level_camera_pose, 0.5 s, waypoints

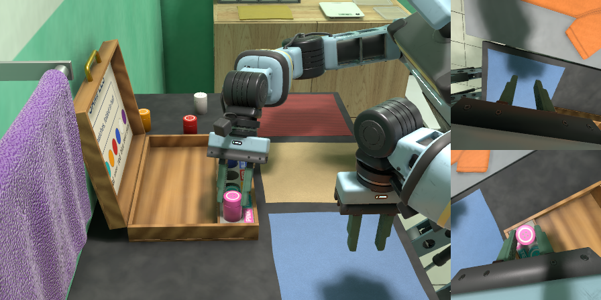R 15 600 798, -12 87 -48, -97 0 24, 35. L 225 557 625, 0 100 0, -100 0 -4, 34. Base. Camera 680, 0 53 85, 100 0 0
R504650449488587452403500524035 L556639406500600500400500496034 B500500500

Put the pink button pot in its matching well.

R504653449488587452403500523029
